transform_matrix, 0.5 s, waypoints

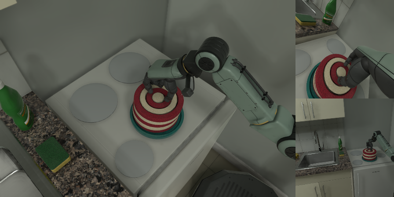R 586 71 988, 0 0 -100, 100 9 0, 29, tips 20 23 149, 20 88 150, 8 53 82, -13 50 73. Base. Camera 358 485 1614, 32 -49 -81, -81 -59 3
matrix: -0.088 0.996 0.003 0.586 0.996 0.088 -0.002 0.071 -0.003 0.002 -1.000 0.988; gripper: 0.029; thumb: 0.020 0.023 0.149; index: 0.020 0.088 0.150; middle: 0.008 0.053 0.082; ring: -0.013 0.050 0.073
base: 0.000 0.000 0.000

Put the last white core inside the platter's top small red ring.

matrix: -0.088 0.996 0.003 0.586 0.996 0.088 -0.002 0.071 -0.003 0.003 -1.000 0.996; gripper: 0.038; thumb: 0.020 0.015 0.149; index: 0.020 0.097 0.150; middle: 0.008 0.052 0.089; ring: -0.013 0.048 0.079
